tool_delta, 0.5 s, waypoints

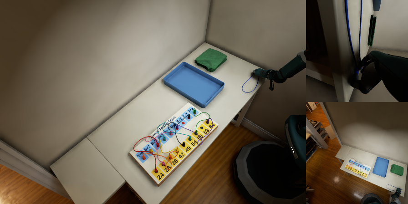R 713 1096 1058, 43 67 61, -81 -1 59, 2, tips 17 34 107, 18 60 108, 6 43 75. Base. Camera 1098, -6 79 61, 100 8 0

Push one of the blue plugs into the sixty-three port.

R482498483501500499498t502510493i502489494m500500495 B500500500
